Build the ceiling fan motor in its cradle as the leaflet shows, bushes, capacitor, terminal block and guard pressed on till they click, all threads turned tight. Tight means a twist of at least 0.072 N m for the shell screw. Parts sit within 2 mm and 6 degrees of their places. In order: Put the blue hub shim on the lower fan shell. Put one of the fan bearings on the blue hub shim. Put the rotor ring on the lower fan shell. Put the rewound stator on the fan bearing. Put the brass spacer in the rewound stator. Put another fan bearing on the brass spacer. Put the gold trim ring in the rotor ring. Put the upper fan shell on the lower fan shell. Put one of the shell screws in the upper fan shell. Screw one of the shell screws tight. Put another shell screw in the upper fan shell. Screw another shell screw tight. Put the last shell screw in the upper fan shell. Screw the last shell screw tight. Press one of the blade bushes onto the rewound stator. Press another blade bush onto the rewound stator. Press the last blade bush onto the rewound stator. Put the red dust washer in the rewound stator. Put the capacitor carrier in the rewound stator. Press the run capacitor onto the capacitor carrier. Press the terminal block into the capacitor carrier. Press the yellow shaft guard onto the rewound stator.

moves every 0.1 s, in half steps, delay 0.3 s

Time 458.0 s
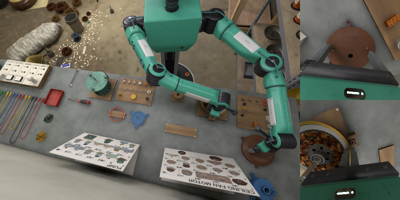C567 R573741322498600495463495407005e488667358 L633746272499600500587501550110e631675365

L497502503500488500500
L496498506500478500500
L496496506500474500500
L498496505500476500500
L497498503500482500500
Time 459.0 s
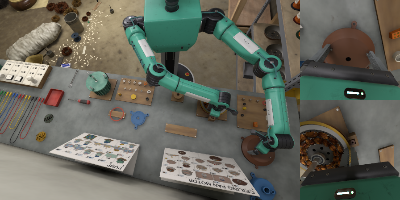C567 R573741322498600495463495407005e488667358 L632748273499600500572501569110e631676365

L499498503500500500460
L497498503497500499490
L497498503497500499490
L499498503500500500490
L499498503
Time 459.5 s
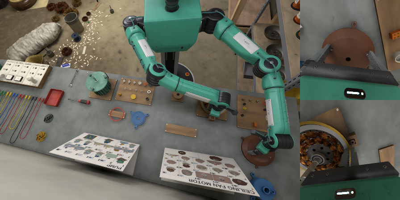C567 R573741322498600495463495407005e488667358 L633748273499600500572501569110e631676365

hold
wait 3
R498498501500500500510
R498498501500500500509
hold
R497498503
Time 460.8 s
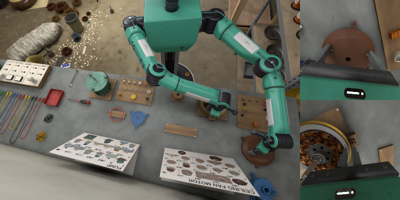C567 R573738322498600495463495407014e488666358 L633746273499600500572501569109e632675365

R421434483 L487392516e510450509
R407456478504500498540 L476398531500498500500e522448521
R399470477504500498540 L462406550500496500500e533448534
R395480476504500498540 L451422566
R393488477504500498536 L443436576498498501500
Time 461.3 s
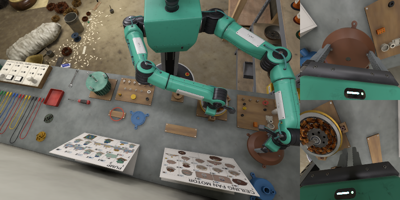C567 R557721318500600496463496407023e470654354 L630721276499600500572501570109e637662370

R399498477 L439452583500498500500
R409504479503500501500 L436462587500498500500
R426508483 L433472588500498500500
R448512489 L432480591500498500500
R470510495 L432486591501498502500
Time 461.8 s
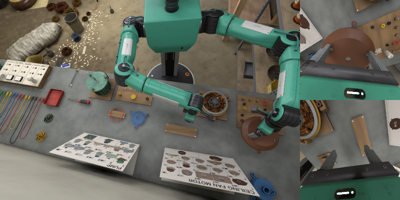C567 R533718311501600498463499407080e450653352 L617707294499600500570501572109e647654381

R487504499 L432490591501498502500e516492524
R496500502 L430494592500498500500e512492519
L428498593500498500500e507494512
L430504592500496500500e506498508
L432508591e502498504
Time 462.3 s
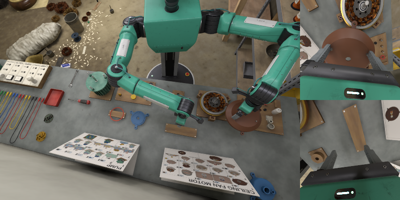C567 R523721309500600499463499407080e440654352 L597703320499600499568501573109e656651392

L432514591e499502498
L433520590503500501500e492500490
L447532570e493504488
L473546535500500500500e495512489
L491550510
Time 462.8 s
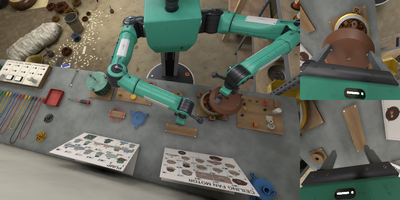C567 R523721309500600499463499407080e440654352 L580706341499600499566501575109e657651394

L499538503
L499522503
L497506503
hold
hold
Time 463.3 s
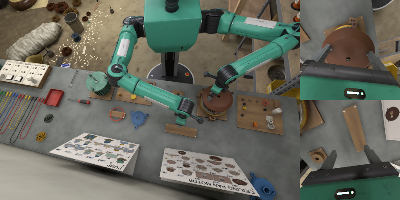C567 R523721308500600499463499407080e440654352 L576718347499600500566501575109e657654392

hold
hold
L498502501497500497500
L498508501496500495500
L499508503
L499506503
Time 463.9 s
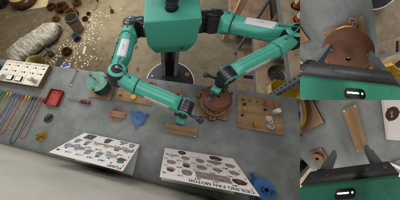C567 R523721309500600499463499407080e440654352 L576719347500600499566501575109e656655392

L499506503
L499508503
L497512503
L496516502
L498518501
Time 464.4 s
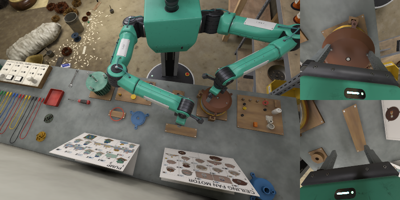C567 R523721309500600499463499407080e440654352 L576723347501600499566501575109e656656391

L499518503
L499512503
L499508503
hold
hold
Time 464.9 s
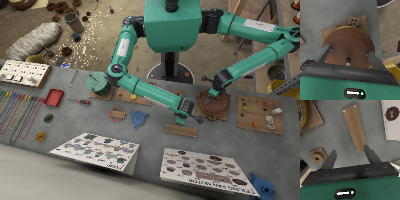C567 R523721309500600499463499407080e440654352 L576729347501600499566501575109e656658390

hold
L499500503497502499500
L499506503
L498508501
L498504501
L499502503
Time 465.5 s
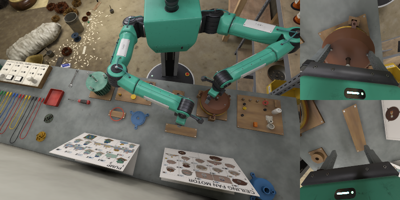C567 R523721309500600499463499407080e440654352 L576730347501600498567501575109e656659390

L499502503
L499502503
L499502503
L498502501e496496495
L498502501e496496495
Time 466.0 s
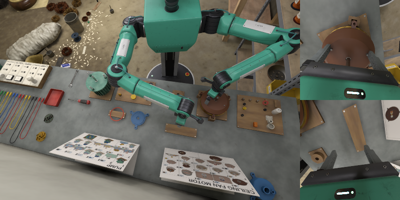C567 R523721309500600499463499407080e440654352 L576733347501600498567501574109e656660390

L497502503e496498495
L497502503
L498500501
L498502501500500500510
hold
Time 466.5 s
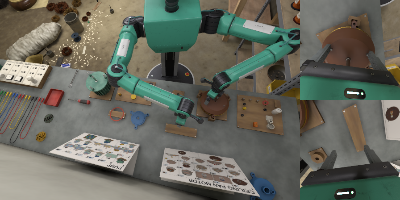C567 R523721309500600499463499407080e440654352 L576735347501600498567501574109e656660389

L499500503
hold
hold
hold
hold
L499472503
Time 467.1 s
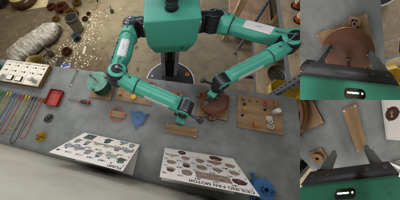C567 R523721309500600499463499407080e440654352 L576735347501600498567501574110e655660389

L501440502
L513418501500490500500
L533414501500480500500
L561430501500474500500
L582452499501470502460e538498566
L595474500503470501460
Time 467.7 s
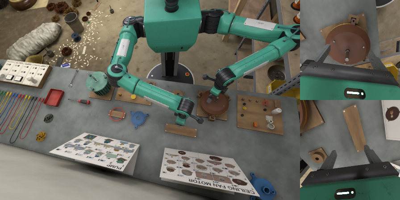C567 R523721309500600499463499407080e440654352 L579720347501600498561501579110e658656395

L600490500502470499460
L599502498499468498460
L599510498500468500460
L598518501502470499475
L597526499500470500500
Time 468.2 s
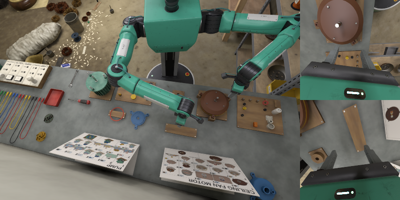C567 R523721309500600499463499407080e440654352 L602714347500600499539501592052e667658411

L594530498499468498500
L593534500499468498500
L589540500500470500500
L589546500500470500500
L584552500500470500500
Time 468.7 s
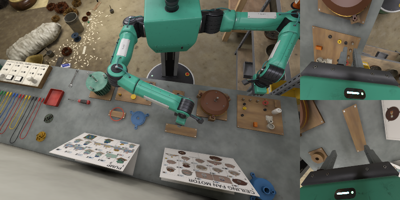C567 R523721309500600499463499407080e440654352 L629721347500600500510500600017e673666427

L577556498499470498500
L563560500499476498500
L546560501500486500500
L527548502500494500500
L512534502
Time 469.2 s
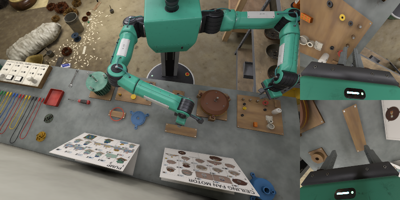C567 R523721309500600499463499407080e440654352 L654737346499600500480500598017e675671436

L503516501
L499504503
hold
hold
L498508501
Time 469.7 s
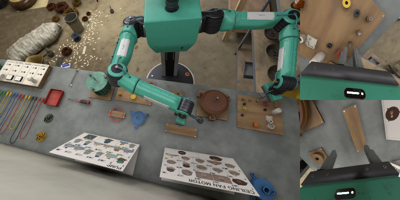C567 R523721309500600499463499407080e440654352 L658746347499600500477499597017e675672436

L497520499497498499500
L497520499e499496487
L496514502e498494490
Le499498492
L499502503
L499498503500500500483
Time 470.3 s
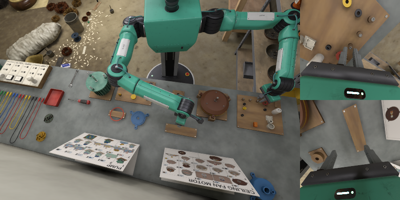C567 R523721309500600499463499407080e440654352 L658750346499600499476500597017e675671435

hold
hold
hold
hold
hold
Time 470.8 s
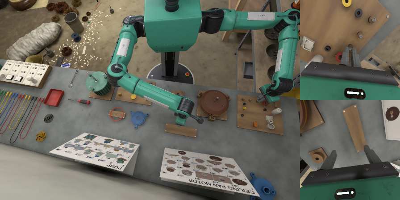C567 R523721309500600499463499407080e440654352 L658750346499600500477500597008e675672435

L499480503
L494460502
L471440503500498500500
L446430505
L421438509502496499500
L407456510502494499500
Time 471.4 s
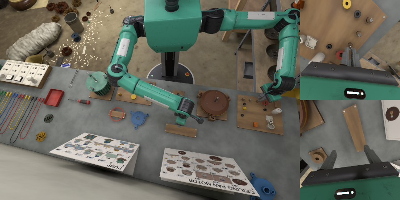C567 R523721309500600499463499407080e440654352 L656743346499600499476500597008e675671436

Re504504500 L399470512500494500500e495486467
L399478513501494502500e494484464
L397482512501494502500e490480454
L397490512501496502500
L397498512500496500500
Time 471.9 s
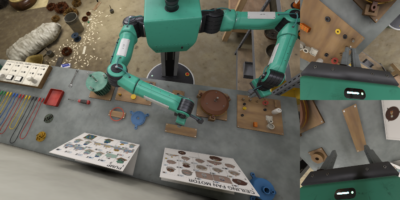C567 R523721309500600499463499407080e440654352 L631732348500600500471500596008e674669431

L406510513
L441518509
L480520504
L499514503
hold
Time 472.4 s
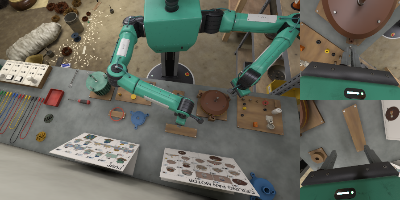C567 R523721309500600499463499407080e440654352 L608733351500600500469500595008e671665419

L498498501
hold
hold
hold
hold
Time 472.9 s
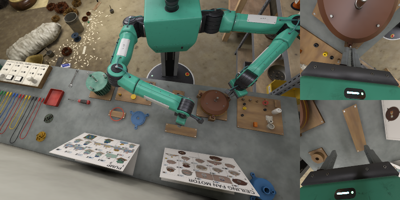C567 R523721309500600499463499407080e440654352 L607735351500600500468500595008e670665417

L501498502
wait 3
L498504501
L498512501
L498510501
L498506501
